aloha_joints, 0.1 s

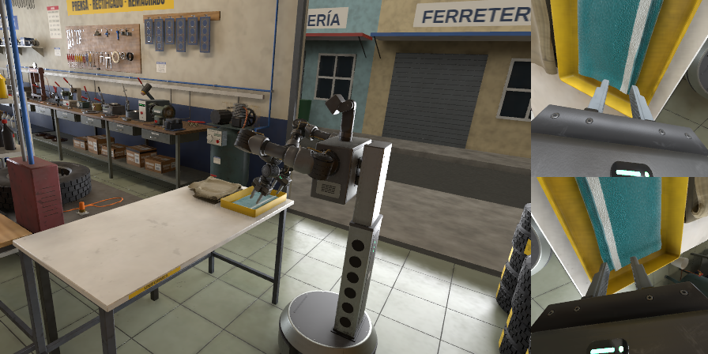R joints 102 13 -119 125 -71 -29 113, 488 -134 80, 44 -1 -90, 90 -4 44, 38. L joints 101 8 -117 120 -71 -27 108, 496 90 81, 44 -1 -90, -90 3 -44, 37. Torso joints 708. Base. Camera -418 1604 757, 47 -83 -29, -86 -51 7
[1.767, 0.140, -2.040, 2.087, -1.233, -0.472, 1.891, 0.34, 1.778, 0.226, -2.077, 2.179, -1.248, -0.511, 1.971, 0.35, 0.708, 0.000, 0.000, 0.000]

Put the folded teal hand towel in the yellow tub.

[1.786, 0.152, -2.020, 2.086, -1.233, -0.428, 1.876, 0.34, 1.801, 0.236, -2.058, 2.183, -1.249, -0.463, 1.960, 0.35, 0.708, 0.000, 0.000, 0.000]
